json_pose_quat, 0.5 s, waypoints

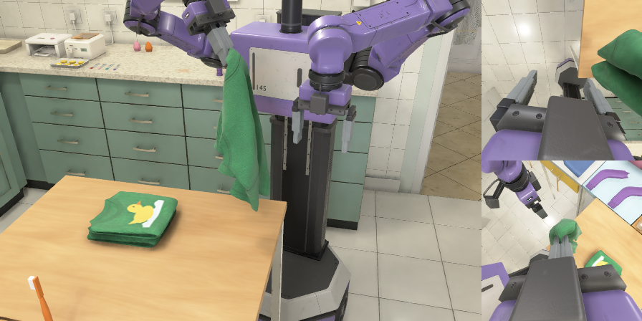R 510 34 1233, 23 58 -78, 92 -39 -2, 3. L 495 242 1076, 0 0 -100, 0 -100 0, 94. Base. Camera 1318 470 1504, -78 -40 -49, -45 90 -2
{"right": {"position": [0.510, 0.034, 1.233], "rotation": [0.191, -0.787, -0.520, -0.271], "gripper": 0.003}, "left": {"position": [0.495, 0.242, 1.076], "rotation": [0.000, -1.000, 0.000, 0.000], "gripper": 0.094}, "base": [0.000, 0.000, 0.000]}

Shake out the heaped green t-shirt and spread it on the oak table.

{"right": {"position": [0.493, 0.032, 1.277], "rotation": [0.232, -0.735, -0.561, -0.303], "gripper": 0.000}}
